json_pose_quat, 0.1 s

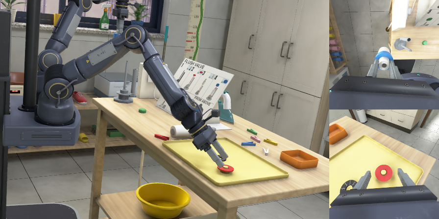R 581 -595 47, 58 -44 -68, -60 -80 0, 78. L 454 476 358, 0 0 -100, 5 -100 0, 31. Base. Camera -143 -1798 566, 36 90 -26, 93 -34 12
{"right": {"position": [0.581, -0.595, 0.047], "rotation": [0.128, 0.869, -0.292, 0.378], "gripper": 0.078}, "left": {"position": [0.454, 0.476, 0.358], "rotation": [0.001, 1.000, 0.026, 0.000], "gripper": 0.031}, "base": [0.000, 0.000, 0.000]}

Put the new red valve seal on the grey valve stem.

{"right": {"position": [0.590, -0.601, 0.033], "rotation": [0.128, 0.869, -0.292, 0.379]}, "left": {"gripper": 0.020}}
